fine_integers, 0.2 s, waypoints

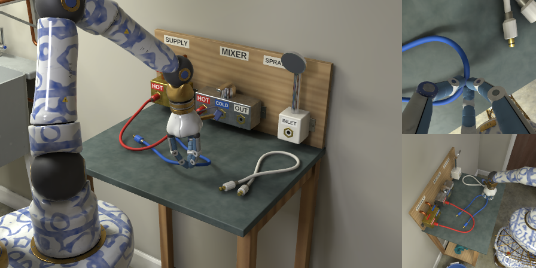R 436 -19 57, 6 -7 -100, -89 -46 -2, 1, tips 0 -16 148, 5 1 148, -5 2 148. Base. Camera -477 -827 763, 68 57 -46, 64 -77 -1
43631,-1933,5693,26502,-16217,1307,135,0,-1574,14762,455,126,14848,-504,234,14846,0,0,0

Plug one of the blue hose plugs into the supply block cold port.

42052,-2430,5371,24951,-18259,1124,5976,0,2241,11813,-3951,-2266,9457,3841,-2252,9576,-3,-2,1
